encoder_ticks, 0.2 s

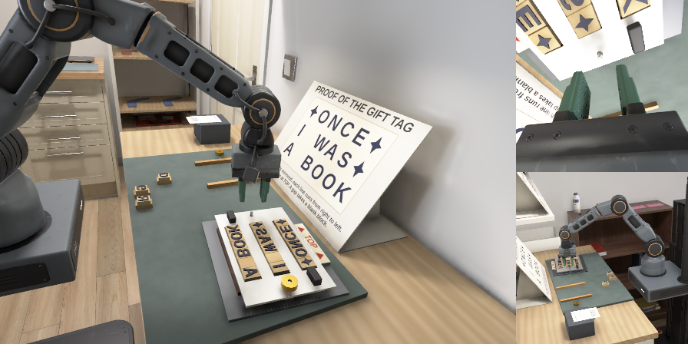R joints 15 31 90 0 59 92, 541 -133 83, 0 0 -100, -96 29 0, 35. Torso joints 458. Base. Camera 303 -653 421, 38 81 -45, 92 -39 8
2223,2399,3072,2045,2721,3094,35,458,0,0,2048

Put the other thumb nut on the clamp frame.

2133,2384,3092,2044,2716,2940,35,458,0,0,2048
